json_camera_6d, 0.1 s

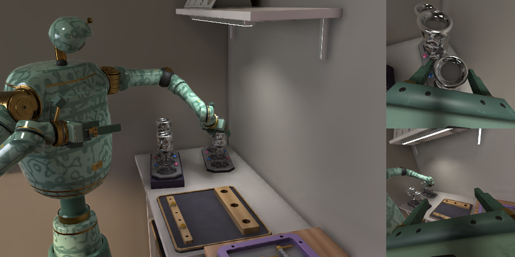R -246 -7 1136, 75 -14 65, 66 9 -75, 110. L 127 21 1949, 35 39 85, 90 11 -42, 83. Base. Camera 784, -3 -95 -30
{"right": {"position": [-0.246, -0.007, 1.136], "rotation": [-0.043, -0.987, -0.156, 0.660, 0.089, -0.746], "gripper": 0.110}, "left": {"position": [0.127, 0.021, 1.949], "rotation": [0.257, -0.914, 0.315, 0.902, 0.110, -0.418], "gripper": 0.083}, "base": [0.000, 0.000, 0.000]}

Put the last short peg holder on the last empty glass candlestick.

{"right": {"position": [-0.246, -0.007, 1.136], "rotation": [-0.044, -0.987, -0.156, 0.660, 0.088, -0.746], "gripper": 0.110}, "left": {"position": [0.126, -0.011, 1.937], "rotation": [0.256, -0.914, 0.315, 0.902, 0.109, -0.417], "gripper": 0.083}, "base": [0.000, 0.000, 0.000]}
